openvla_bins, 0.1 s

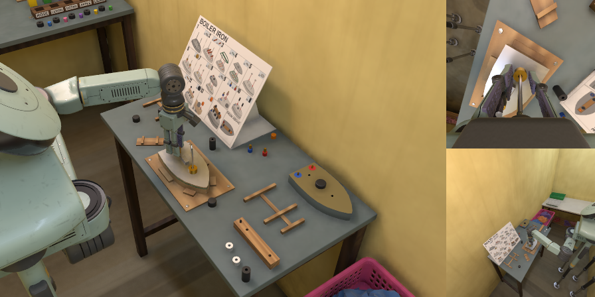R -144 -8 1444, -1 74 67, 47 -59 66, 31. Base. Camera 1023, 0 -75 -67

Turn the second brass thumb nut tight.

128 128 128 128 128 127 48 128 128 128
